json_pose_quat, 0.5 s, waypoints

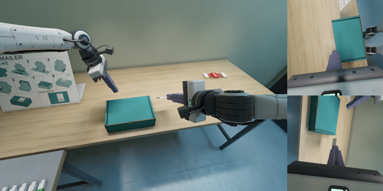R 492 -109 958, 71 32 -63, 63 11 77, 0. L 569 155 924, 6 -30 -95, -98 -18 0, 0. Base. Head 1 46. Camera 150 2 1315, 70 1 -72, 2 -100 0
{"right": {"position": [0.492, -0.109, 0.958], "rotation": [0.202, 0.548, 0.717, 0.381], "gripper": 0.000}, "left": {"position": [0.569, 0.155, 0.924], "rotation": [0.099, 0.757, -0.635, 0.121], "gripper": 0.000}, "base": [0.000, 0.000, 0.000], "head": [0.019, 0.801]}

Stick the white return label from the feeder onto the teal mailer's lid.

{"right": {"position": [0.490, 0.054, 0.954], "rotation": [0.196, 0.544, 0.720, 0.384]}, "left": {"position": [0.567, 0.135, 0.928], "rotation": [0.056, 0.765, -0.637, 0.070]}, "head": [0.021, 0.799]}
